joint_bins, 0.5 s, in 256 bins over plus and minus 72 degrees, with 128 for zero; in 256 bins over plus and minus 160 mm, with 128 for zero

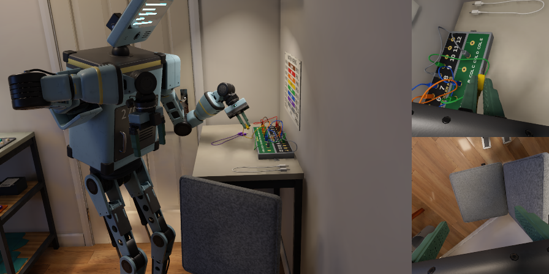R joints 131 58 -110 122 -75 86 -119, 377 -264 247, 0 0 -100, 1 100 0, 110. L joints 5 26 36 128 55 -95 112, 376 431 118, 62 -23 -75, -74 -48 -47, 11. Torso joints 498. Base. Camera 1125 -1091 637, -51 80 -32, 85 52 -6

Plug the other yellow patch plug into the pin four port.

128 128 128 128 128 128 128 255 125 158 127 118 124 140 72 0 128 128 128 128
